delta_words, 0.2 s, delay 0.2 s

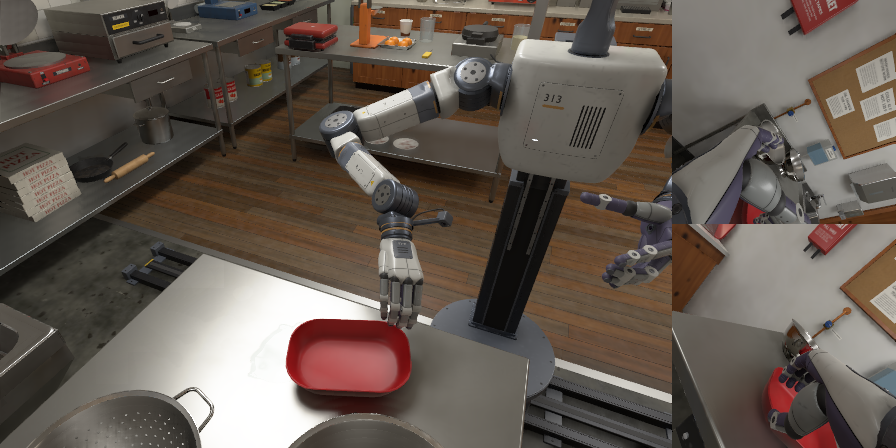R 113 596 514, -12 91 -40, 10 -39 -92, 40, tips 15 20 124, 21 74 125, 4 74 125, -12 75 122, -27 77 109. L 360 350 448, -99 -11 3, 5 -20 98, 96, tips 15 12 123, 21 -106 124, 4 -106 125, -13 -107 122, -28 -104 102. Camera 668, -1 60 80, 100 2 0

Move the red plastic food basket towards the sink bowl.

R left 52 up 10 away 21 tipaway 0 open 1t500500500m500500499r500499500 L right 0
